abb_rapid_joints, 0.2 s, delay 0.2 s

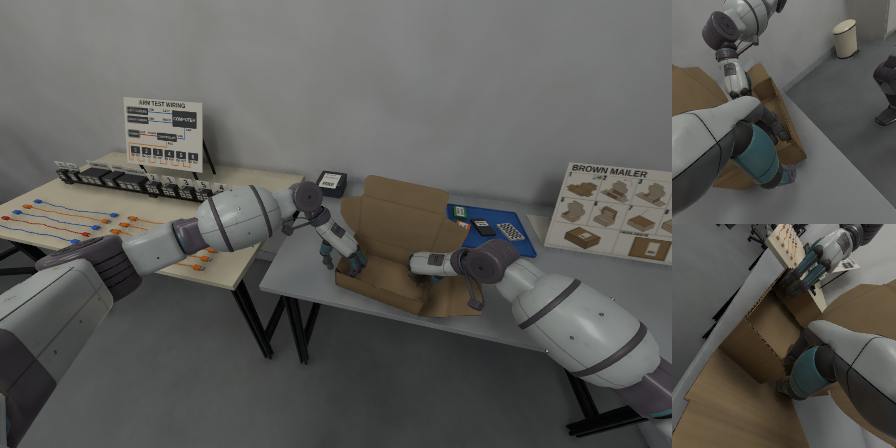R joints 62 45 -51 105 61 -52 -38, 709 -129 26, 34 -5 -94, 25 97 3, 0, tips 22 46 153, 29 65 154, 6 64 153. L joints 78 44 -65 96 96 -70 -58, 662 118 59, 0 0 -100, 15 99 0, 49, tips 22 -26 153, 30 -94 154, 6 -97 154. Torso joints 468. Base. Camera 202 20 655, 73 18 -66, 24 -97 0
T_ROB_R: MoveAbsJ [61.6,45.2,-51.4,105.0,61.1,-51.9,-37.8], vmax, fine, tool0;
T_ROB_R: g_MoveTo 0.0;
T_ROB_R: Set_thumb [22.1,46.5,153.3];
T_ROB_R: Set_index [29.4,65.2,154.3];
T_ROB_R: Set_middle [6.1,63.8,153.1];
T_ROB_L: MoveAbsJ [78.3,44.1,-64.7,95.6,95.7,-69.7,-58.2], vmax, fine, tool0;
T_ROB_L: g_MoveTo 48.8;
T_ROB_L: Set_thumb [21.8,-26.2,152.8];
T_ROB_L: Set_index [29.9,-93.6,154.1];
T_ROB_L: Set_middle [5.6,-97.2,154.2];
Set_torso [467.5];
Set_base [0.0,0.0,0.0];

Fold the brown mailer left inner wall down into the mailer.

T_ROB_R: MoveAbsJ [61.3,44.7,-52.0,103.9,61.2,-51.7,-38.8], vmax, fine, tool0;
T_ROB_R: g_MoveTo 0.5;
T_ROB_R: Set_thumb [23.0,63.7,147.6];
T_ROB_R: Set_index [29.3,54.8,150.4];
T_ROB_R: Set_middle [6.6,62.3,151.7];
T_ROB_L: MoveAbsJ [78.8,42.5,-64.9,93.4,95.3,-70.1,-58.4], vmax, fine, tool0;
T_ROB_L: g_MoveTo 40.8;
T_ROB_L: Set_thumb [21.9,-30.9,152.7];
T_ROB_L: Set_index [29.9,-88.8,154.4];
T_ROB_L: Set_middle [5.6,-93.6,154.2];
Set_base [0.0,0.1,0.0];
